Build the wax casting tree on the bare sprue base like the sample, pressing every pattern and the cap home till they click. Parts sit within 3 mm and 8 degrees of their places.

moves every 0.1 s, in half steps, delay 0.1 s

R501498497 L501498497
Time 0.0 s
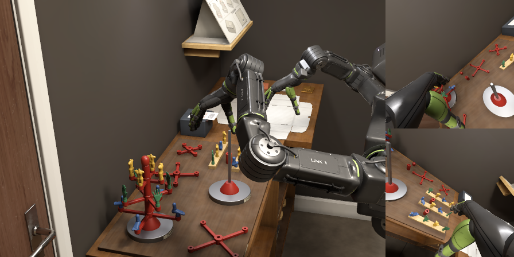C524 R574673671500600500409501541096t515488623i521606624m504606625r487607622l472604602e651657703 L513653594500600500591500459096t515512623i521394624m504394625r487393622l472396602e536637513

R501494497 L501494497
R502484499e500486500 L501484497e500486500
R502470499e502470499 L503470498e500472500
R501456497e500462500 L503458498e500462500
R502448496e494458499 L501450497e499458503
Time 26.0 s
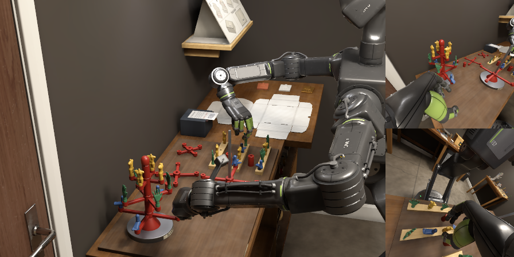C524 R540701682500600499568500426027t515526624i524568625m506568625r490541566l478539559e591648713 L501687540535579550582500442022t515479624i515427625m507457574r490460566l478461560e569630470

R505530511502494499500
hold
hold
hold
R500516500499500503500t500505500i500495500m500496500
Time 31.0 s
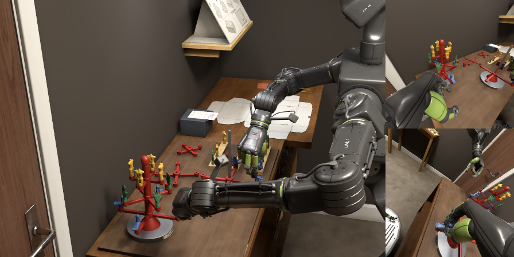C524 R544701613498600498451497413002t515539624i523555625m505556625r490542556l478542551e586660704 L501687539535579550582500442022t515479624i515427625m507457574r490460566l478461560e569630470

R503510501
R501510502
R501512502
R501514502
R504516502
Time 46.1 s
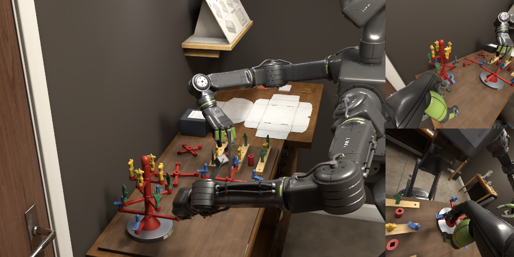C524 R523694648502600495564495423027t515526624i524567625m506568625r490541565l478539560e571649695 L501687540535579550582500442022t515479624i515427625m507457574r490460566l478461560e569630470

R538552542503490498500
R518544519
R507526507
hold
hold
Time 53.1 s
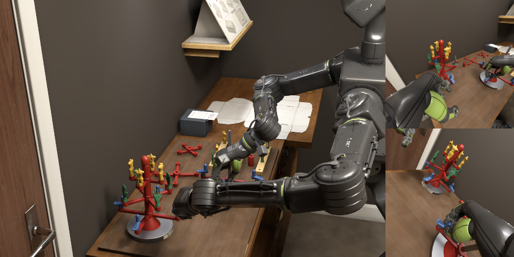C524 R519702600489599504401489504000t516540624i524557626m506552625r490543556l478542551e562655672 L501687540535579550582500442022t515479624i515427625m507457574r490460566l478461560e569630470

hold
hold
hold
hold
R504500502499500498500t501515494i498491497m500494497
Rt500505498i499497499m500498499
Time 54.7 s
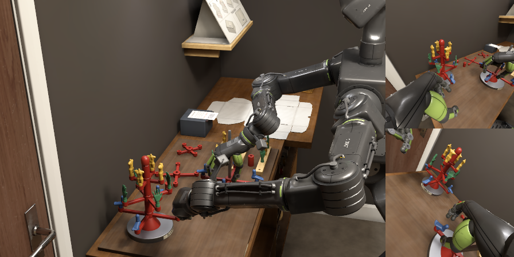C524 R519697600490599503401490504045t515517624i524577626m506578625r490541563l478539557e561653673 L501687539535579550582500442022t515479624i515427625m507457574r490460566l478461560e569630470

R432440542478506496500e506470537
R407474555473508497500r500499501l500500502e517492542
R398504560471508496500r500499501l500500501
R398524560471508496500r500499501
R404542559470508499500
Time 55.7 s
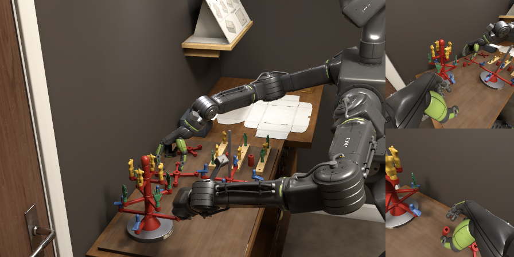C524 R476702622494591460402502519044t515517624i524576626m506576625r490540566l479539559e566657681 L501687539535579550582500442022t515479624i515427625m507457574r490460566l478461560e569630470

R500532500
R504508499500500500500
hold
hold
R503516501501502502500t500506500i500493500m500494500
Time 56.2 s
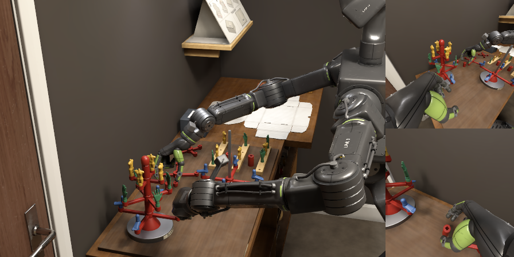C524 R474710623493590456402502520044t515517624i524576626m506576625r490540566l479539559e567661679 L501687539535579550582500442022t515479624i515427625m507457574r490460566l478461560e569630470

R503530501t500512500i500487500m500488500
R504528499t500511500i500487500m500488500
R503518501t500509500i500493499m500495500
Rt500503500i500496499m500495500
R503500501t500503500m500497500
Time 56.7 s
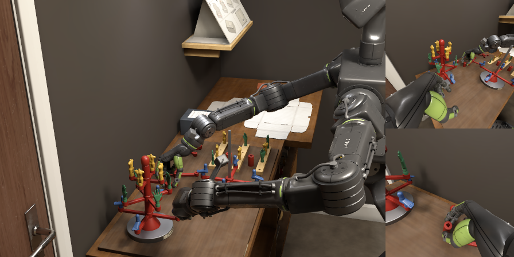C524 R474716623492590457402501521019t515529624i524563626m506564625r490540566l479539559e568664678 L501687539535579550582500442022t515479624i515427625m507457574r490460566l478461560e569630470

Rt500504499i499496500m500497499
Rt501512496i498494498m500496497r500500497l501501498
Rt502517494i498491497m500493496
Rt502515495i499492497m500494497r500500497l501500497
Rt501516495i499490497m499492498r500500497l500500498
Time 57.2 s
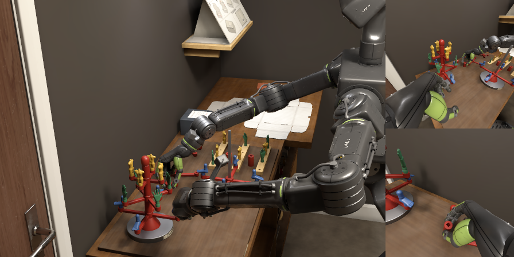C524 R474717623492590457402501521015t515532624i523561625m506562624r490540564l479540558e568664678 L501687539535579550582500442022t515479624i515427625m507457574r490460566l478461560e569630470

Rr500500497l500500498
R503492501r500500497l500500498
R504474502r500500497l500501498
R504450502501498502500
R511420502500494500500t502515495i498492497m500494497r500501498l500501498e494464526
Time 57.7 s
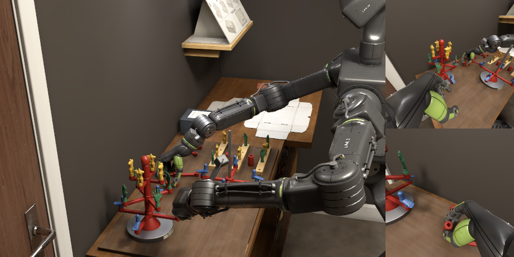C524 R474715623492590457402501521014t515532624i524561625m506562625r490540559l479540554e568663678 L501687539535579550582500442022t515479624i515427625m507457574r490460566l478461560e569630470

R523400501500490500500t502514496i498492498l500501498e496454537
R537392501500486500500t502513496r499501498l500501498e502454542
R549394498499484498500t501514496r499501499e508456543
R561400497499484498500t501513496
R568404497499482498500i499492497m500495498r500502499
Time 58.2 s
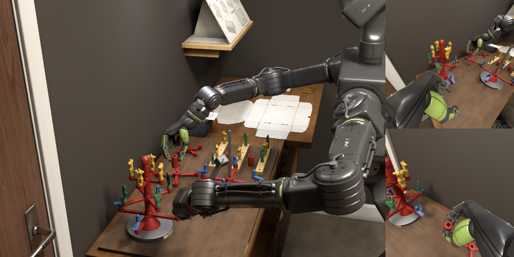C524 R482689623496590457401501511015t515531624i523561626m506562625r490541557l478542552e569652689 L501687540535579550582500442022t515479624i515427625m507457574r490460566l478461560e569630470

R575410497499480498500t501512496i499493497
R581414495499478498500i499493498
R588422493499480498500
R593424494497480499500t501516495i499492497m500494497e522464536
R596434495497480499500i499491497
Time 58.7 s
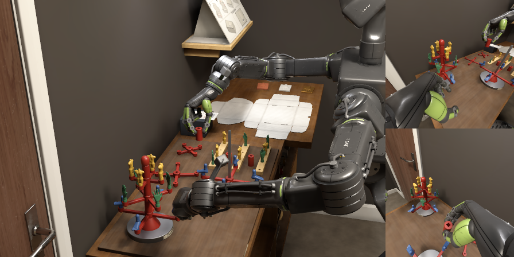C524 R503665621504590456400501493015t515531624i524561626m506562625r490543556l478542551e574643700 L501687539535579550582500442022t515479624i515427625m507457574r490460566l478461560e569630470

R591446495499480498500m500494498
R570476496499484498500t502516495m500493498
R542504498499490498500
R520510498
hold
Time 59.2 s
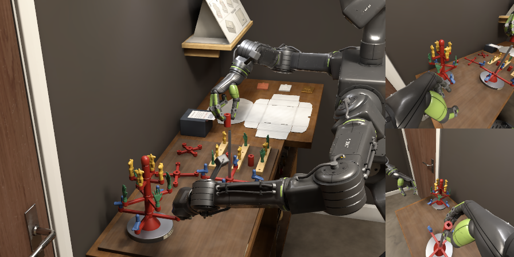C524 R523656620511590457402501478015t514531624i524560625m506562625r490543556l478542551e580639707 L501687539535579550582500442022t515479624i515427625m507457574r490460566l478461560e569631470

Rt502514496i498492497m500494497
hold
R503498501501500502500t502513497i498493498
R506500498505504504500t502514496
R507502495506506505500
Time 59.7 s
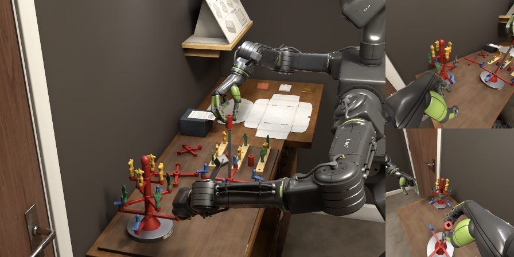C524 R524656619511590457403501478015t515531624i524560625m507562625r490543556l478542551e580640707 L501687540535579550582500442022t515479624i515427625m507457574r490460566l478461560e569631470

R507506495t502513496m499495498
R504508499501502502500
R504510502t502511497i499493498m500496499
R502510503
R502508503t501511497
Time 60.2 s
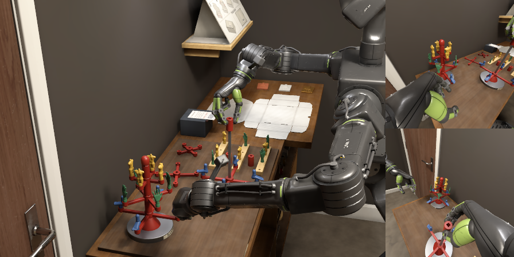C524 R525659619507591460402499481015t515531624i524561626m506562625r490543556l478542551e580640707 L501687539535579550582500442022t515479624i515427625m507457574r490460566l478461560e569631470

R503508501t501510497i499494498
Rt501509498
R503500501t501508498m500496499
Rm500497499
Ri499495499
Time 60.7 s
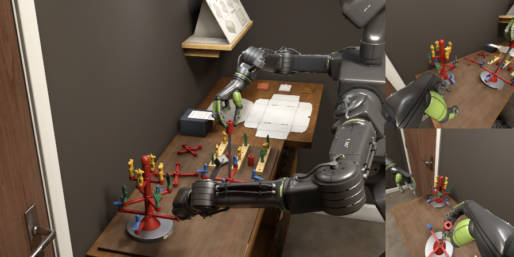C524 R525661619507591460402499481016t515531624i524560625m507562625r490543556l478542551e580641707 L501687539535579550582500442022t515479624i515427625m507457574r490460566l478461560e569631470

R504506502t501508498
R504546502t501507498i499496498
R503588501i499496498m499498499
R504602499t501506499
R506596501t501509498i499495499m500497499r500500501e523546499
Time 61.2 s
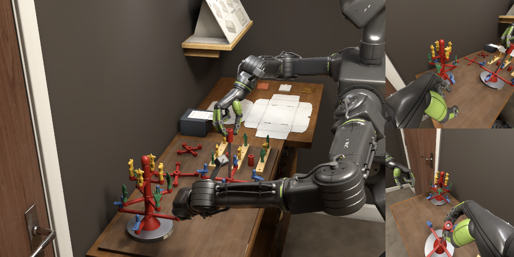C524 R525671619507591460402499481016t515531624i524561625m506562625r490543556l478542551e583647707 L501687539535579550582500442022t515479624i515427625m507457574r490460566l478461560e569631470

R506588501t502514496i499492498m500494498e520538498
R504580499m500493497
R504572499i498490497r500500499
R504560499t502511497i498492497
R504538499t502510497m500494498
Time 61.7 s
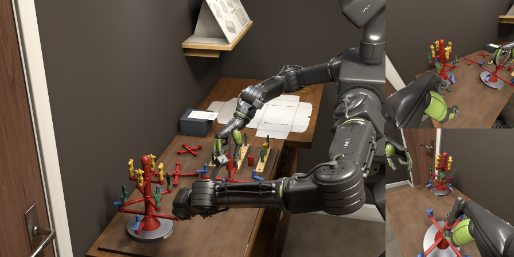C524 R525695619507591460402499481015t515532624i524561626m506562625r490543557l478542551e588659706 L501687540535579550582500442022t515479624i515427625m507457574r490460566l478461560e569630470

R504518499t502509498i499493498
hold
Rt502510497i499492498
Rt502509498
Rt502508498i499493498m500495498
Rt501505499i499495499m500496499 Lt500505500i500495500
R504496499t500502500i499498500m500499500 L502494503
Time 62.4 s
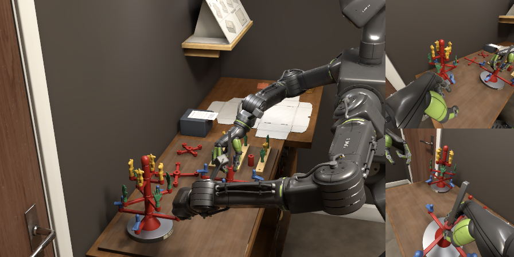C524 R525701619507591460402499481015t515532624i524561626m507563625r490543556l478542551e590662706 L500687540535579550582500442022t515479624i515427625m507457574r490460566l478461560e569630470

R504494499t500499500i500501500m500501500 L503490505
Rt500497500i500503500m500503500 L505488507
R504490502t500495499i500505499m500505499 L505488507
R504476509t500492500i500510499m500508499r500500503l500499501 L504484509
R503460522498500501500i500508499r500499504l501498505 L506478520498502501500
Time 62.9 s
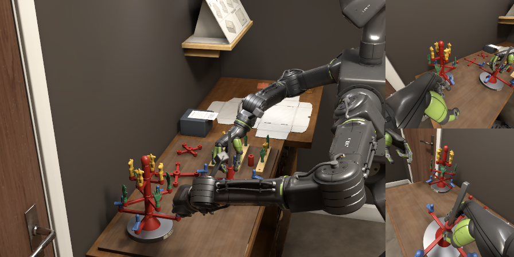C524 R525700619507591459402499481022t514528624i524564626m507566626r490543556l478542551e590661706 L501685541535579550582500442030t515484624i515422625m507457574r490460566l478461560e569630470

R511456555494504499500t501496500i500504500m500503500r500498507l500499504 L514482559497504502500
R521456587493506497500t501499500r500499504l500499503 L520492596497504502500
R528462607492506498500i499500500r500501503l500500502 L522500616495506503500
R533470611491506497500r500500502e592450556 L519506618496506505500
R536478611491506497500l500500502e598450547 L513510617496504505500
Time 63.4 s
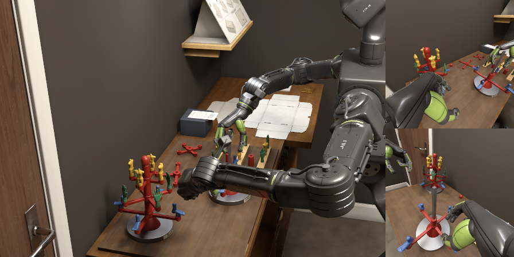C524 R529689636506589455401499485034t515522624i524572625m507572625r490541563l478540556e603653717 L504683559536581546579500439030t515484624i515422625m507457574r490460566l478461560e563634473

R536480609491506497500r500500502e597454535 L507514616495504503500
R537486610491506497500r500500502l500500502 L499516615496506505500
R538488612489508498500r500499501 L495518615496506505500e426532576
R540490611489508498500r500499501l501500501 L488520613495506503500e427528587
R541494612492506498500 L481520613496506505500e432528595
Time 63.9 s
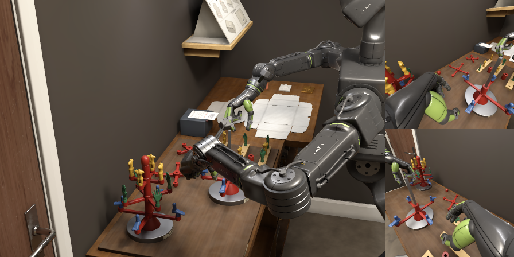C524 R538685666505584446400500492034t515522624i523572625m507572625r490541566l478540559e629640726 L505688591535584541576500435030t515484624i515422625m507457574r490460566l478461560e545644489

R541498608492506498500 L472524611496504505500
R538502600490506500500 L466526609496504505500
R531510576492504498500 L462530604496506505500
R520514550494502499500 L456532598496506505500
R510510522 L451536595496504505500
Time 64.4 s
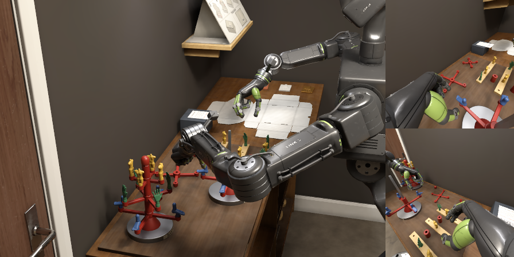C524 R548685695502579439400501498034t515522624i523572625m507572625r490540566l479540559e645632726 L497695622535587535572500430030t515484624i515422625m507457574r490460566l478461560e529651517

R505502504 L446542591496504505500
L448546580497504507500
L455550568497504507500
L470554545498502504500
L485552520499500503500
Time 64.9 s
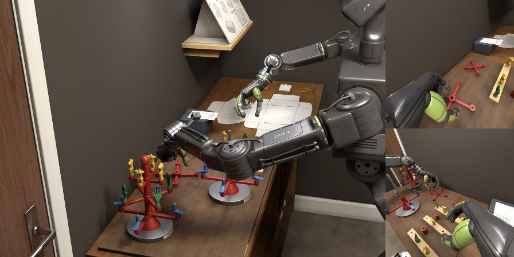C524 R549686698502578438400501498034t515522624i523572625m507572625r490540566l479540559e645632726 L483707647533589530568500427030t515484624i515422625m507457574r490460566l478461560e526656551

L491534501
L497512495
hold
hold
R502498499
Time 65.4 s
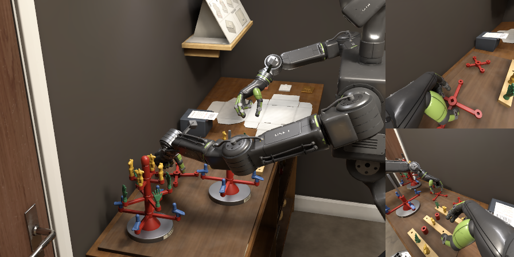C524 R549686698502579438400501498034t515522624i523572625m507572625r490540566l479540559e645632726 L481715650532590530568500427030t515484624i515422625m507457574r490460566l478461560e529659559

hold
hold
R501498494 L503496493
hold
L501498494
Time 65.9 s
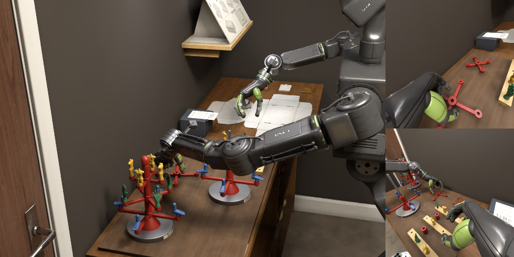C524 R549686698502579438400501498034t515522624i523572625m507572625r490540566l479540559e645632726 L481715650532590530568500427030t515484624i515422625m507457574r490460566l478461560e529659559

hold
hold
L503512501t500494500i500506500
L502526503501500497500t500488500i500512500
L503524501t500488500i500511500
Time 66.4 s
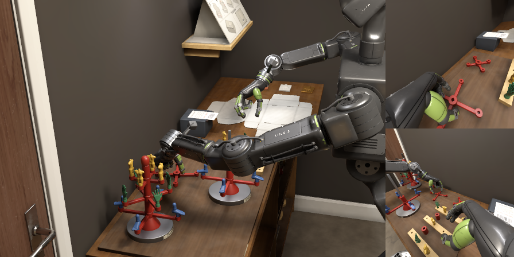C524 R549686697502579438400501498034t515522624i523572625m507572625r490540566l479540559e645632726 L481716650532590530568500427028t515483624i515423625m507457574r490460566l478461560e529659559

L503516498t500496500i500504500
Lt501497499i501504499
Lt501491498i502511498m500500497r500500497l501499498
Lt501485496i502516495
Lm500500497r500500497l501500497
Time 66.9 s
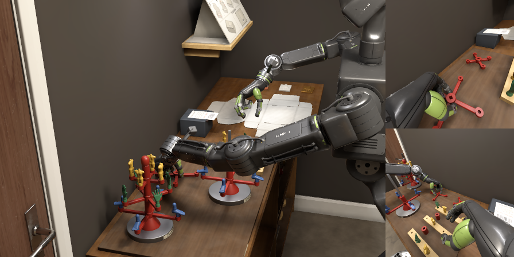C524 R549686697502579438400501498034t515522624i523572625m507572625r490540566l479540559e645632726 L481720650533589530568499427011t515472623i516435625m507457573r490460565l479461559e531661563

Lt502485496i502514496m500500497r500500497l501500498
Lm500500497l500500498
Lm500500497r500500497l500500498
Lm500500497l500500498
L501492497m500500497r500499497l500499498
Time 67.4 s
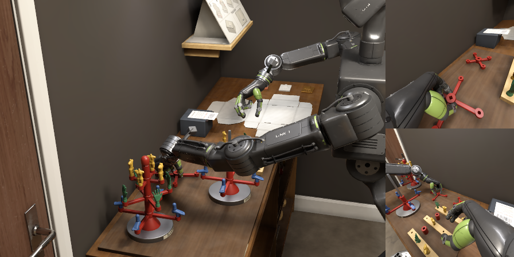C524 R549686697502579438400501498034t515522624i523572625m507572625r490540566l479540559e645632726 L481720650533589530568499427010t515471624i516436625m507457568r490460560l479460555e531661563

L501470497500502500500
L505440497500506500500m500499498r500499498l500499498e482472481
L512408492501514502500e474460469
L517386486500524500500e475450471
L528378478500530500500m500499498r499499499l500499499e477450470
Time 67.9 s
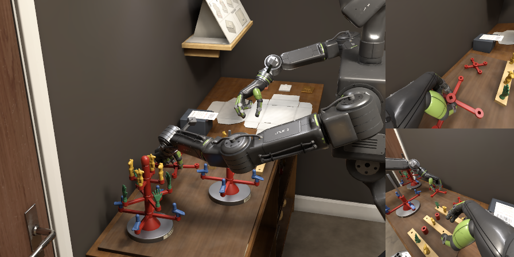C524 R549686697502578438400501498034t515522624i523572625m507572625r490540566l479540559e645632726 L482709650534590528564500423010t515471624i516436625m507456564r490459557l478459552e527655558

L541380472502536499500e481454469
L551384465502542499500e486456469
L560392461500544500500e487460475
L569398455500546500500e489460474
L574404449501548497500
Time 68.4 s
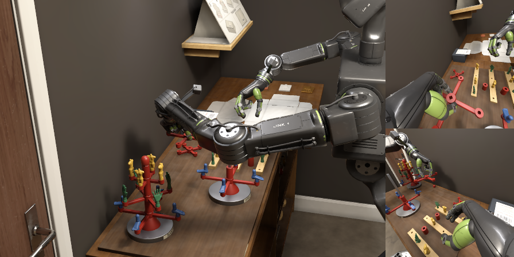C524 R549687697502578438400501498034t515522624i523572625m507572625r490540566l479540559e645632726 L493677641541590515534500406011t515471624i516436625m507455562r490458556l478458551e522643548

L581416444501548497500
L587426440499550498500
L595446434499550498500
L594470435500548500500
L564506456501536497500
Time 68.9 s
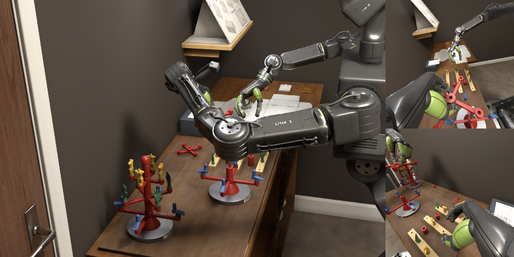C524 R549686697502578438400501498034t515522624i523572625m507572625r490540566l479540559e645632726 L516657625543590495489500401011t515471624i516436625m507455562r490458556l478458551e521637538

L533534477501522497500e503516493
L513530491499510498500e502510499
L505508497
L503500498
hold
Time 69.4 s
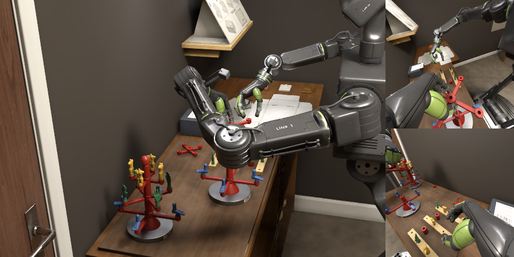C524 R549686697502578438400501498034t515522624i523572625m507572625r490540566l479540559e645632726 L525661618541590487471500404011t515471624i516436625m507455562r490458556l478458551e522640535

hold
hold
L501500497
L499504496500496500500
L499506496501494502500
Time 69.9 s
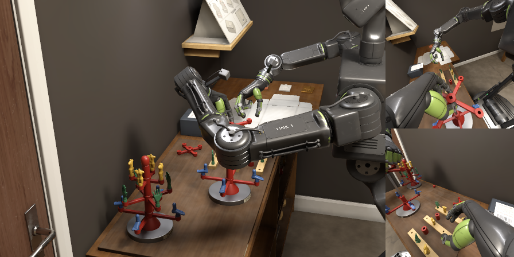C524 R549686697502579438400501498034t515522624i523572625m507572625r490540566l479540559e645632726 L525661618542590487471500404011t515471624i516436625m507455562r490458556l478458551e522640535

L501506497
L501506497
L501508497
L501508497
L503506498
